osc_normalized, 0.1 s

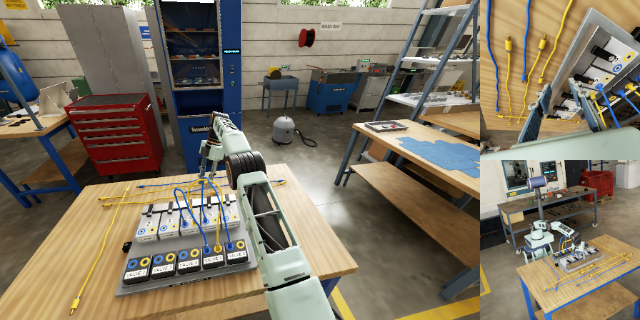R 662 144 131, -23 31 -92, -80 -61 0, 44. Base. Head -12 33. Camera 7 117 670, 82 -17 -55, -20 -98 0

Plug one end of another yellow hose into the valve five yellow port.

[0.021, 0.043, -0.044, 0.095, 0.041, -0.159, 0.37, 0.000, 0.000, 0.000, 0.000, 0.000]
